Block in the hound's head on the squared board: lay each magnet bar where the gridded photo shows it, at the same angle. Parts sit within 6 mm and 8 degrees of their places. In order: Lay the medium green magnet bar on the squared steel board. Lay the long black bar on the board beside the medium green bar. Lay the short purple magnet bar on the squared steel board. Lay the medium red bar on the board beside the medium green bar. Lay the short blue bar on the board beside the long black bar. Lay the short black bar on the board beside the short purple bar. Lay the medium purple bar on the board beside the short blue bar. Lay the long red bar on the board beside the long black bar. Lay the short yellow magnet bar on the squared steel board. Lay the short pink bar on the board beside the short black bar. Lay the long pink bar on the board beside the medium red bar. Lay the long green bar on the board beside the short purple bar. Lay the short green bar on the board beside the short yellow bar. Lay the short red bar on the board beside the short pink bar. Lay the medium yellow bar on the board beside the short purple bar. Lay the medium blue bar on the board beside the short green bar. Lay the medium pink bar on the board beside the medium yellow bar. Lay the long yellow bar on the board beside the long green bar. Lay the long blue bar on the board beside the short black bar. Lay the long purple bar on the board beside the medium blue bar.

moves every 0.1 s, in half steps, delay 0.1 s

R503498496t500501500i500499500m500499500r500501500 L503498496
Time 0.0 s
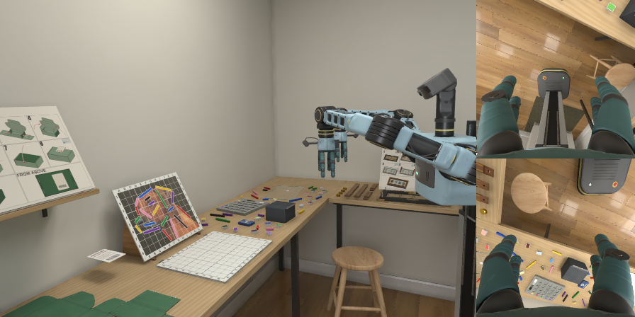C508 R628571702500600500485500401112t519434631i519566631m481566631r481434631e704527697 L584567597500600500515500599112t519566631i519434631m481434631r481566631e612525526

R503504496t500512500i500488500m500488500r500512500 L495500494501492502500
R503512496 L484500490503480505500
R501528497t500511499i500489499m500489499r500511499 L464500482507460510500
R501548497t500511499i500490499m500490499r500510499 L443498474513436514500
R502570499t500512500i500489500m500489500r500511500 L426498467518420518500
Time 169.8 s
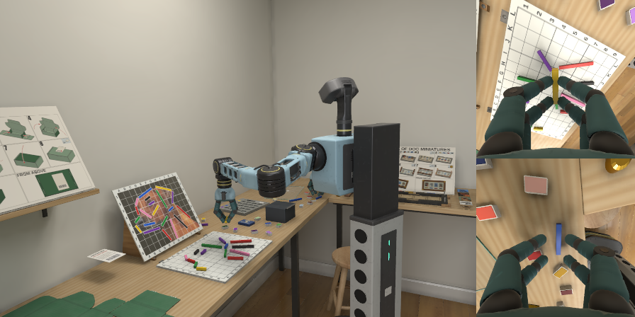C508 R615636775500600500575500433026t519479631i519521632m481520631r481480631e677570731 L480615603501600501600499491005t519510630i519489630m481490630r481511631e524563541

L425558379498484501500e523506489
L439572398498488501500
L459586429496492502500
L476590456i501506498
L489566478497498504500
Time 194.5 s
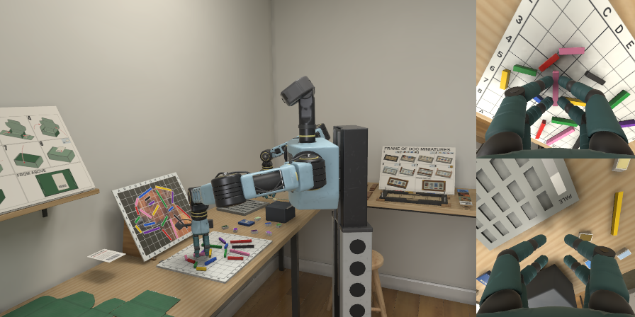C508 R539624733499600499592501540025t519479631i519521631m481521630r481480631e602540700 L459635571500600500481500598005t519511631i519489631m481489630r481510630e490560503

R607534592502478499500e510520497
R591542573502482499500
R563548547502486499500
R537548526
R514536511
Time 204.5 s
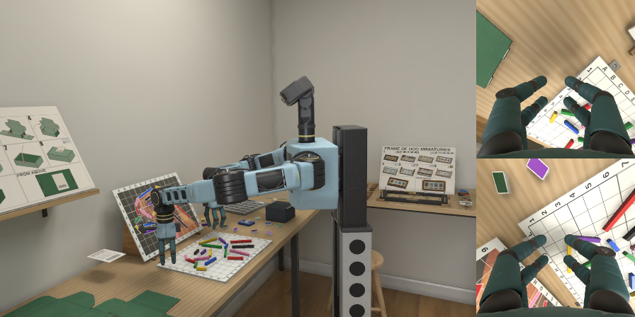C508 R471627631499600500552500415025t519479631i519521631m481520630r481480631e517574692 L433628545500600500481500598025t519521631i519479631m481479631r481521631e492556498

R590486639
R594494637501502497500
R594496637
R595498636
R596498633502502499500
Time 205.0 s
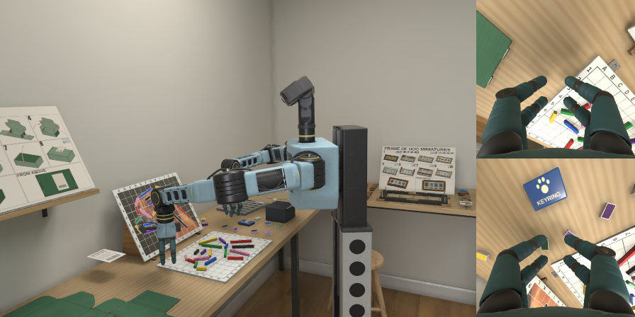C508 R489624660499600499551500414025t519479631i519520631m481520630r481479631e547563711 L433628545500600500481500598025t519521631i519479631m481479631r481521631e492556498

R598500632e651420500
R599498630e640426481
R599498630501502497500e632432469
R601498629e616438459
R603498628502502499500e603446452
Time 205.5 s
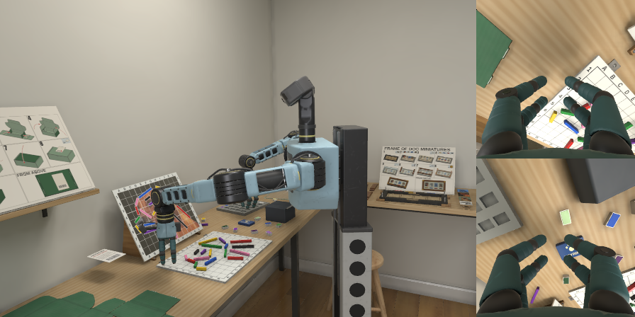C508 R510624689500600499550500414025t519479631i519520631m481520630r481479631e580546711 L433628545500600500481500598025t519521631i519479631m481479631r481521631e492557498

R603498625e589456450
R605498624502502499500e576468452
R604498623
R606498622502502499500
R608498621502502499500
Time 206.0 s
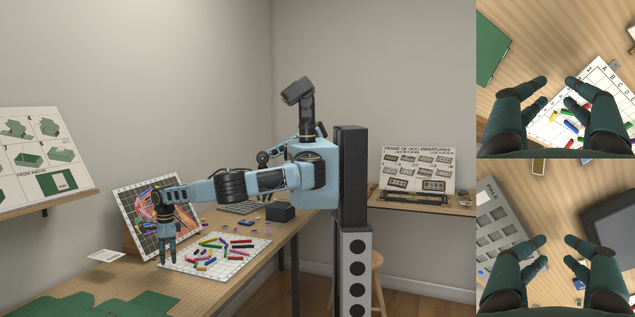C508 R531624716500600499549500413025t519479631i519520631m481520630r481479631e599537700 L433628545500600500481500598025t519521631i519479631m481479631r481521631e492557498

R610498620e531500476
R612498619502502499500e521512488
R613502618e513518496
R614506616502502499500e504524505
R613516614e495532513
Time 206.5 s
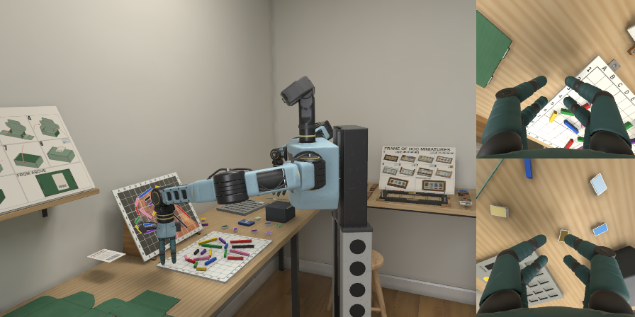C508 R555624742499600499548500412025t519479631i519520631m481520630r481479631e606537695 L433628545500600500481500598025t519521631i519479631m481479631r481521631e492557498

R612524610502502499500e486542522
R599532598
R584540581
R558546554
R533548531
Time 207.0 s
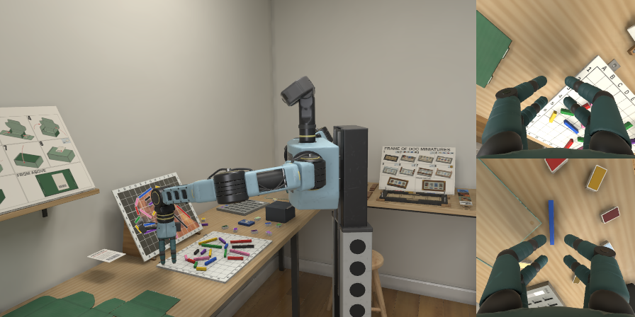C508 R577630765499600499547499412025t519479631i519520631m481520630r481479631e604546699 L433628545500600500481500598025t519521631i519479631m481479631r481521631e492557498

R513534514
hold
R500504500
hold
hold
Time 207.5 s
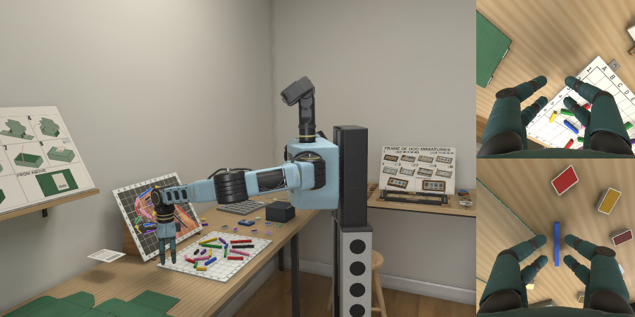C508 R581636769500600500547500412025t519479631i519520631m481520630r481479631e601550702 L433628545500600500481500598025t519521631i519479631m481479631r481521631e492557498

hold
hold
R500498496
hold
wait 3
R497512495500502500500t500504500i500496500m500496500r500504500
